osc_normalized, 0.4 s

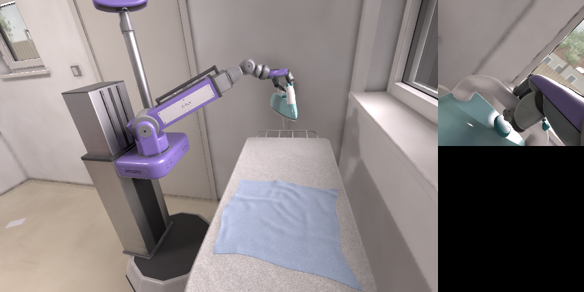R 655 318 1088, 46 15 -88, 82 32 48, 4, tips 15 36 120, 23 59 122, 4 51 122, -12 52 118, -25 59 107. Camera 670 -768 1337, -31 84 -44, 95 29 -12

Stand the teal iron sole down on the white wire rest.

[-0.042, 0.163, -0.129, -0.005, 0.004, 0.422, 1.00, 0.000, 0.000, 0.000, -0.001, -0.006, 0.000, 0.000, 0.000, 0.000, 0.000, 0.000, 0.000, 0.000, -0.008, -0.004]
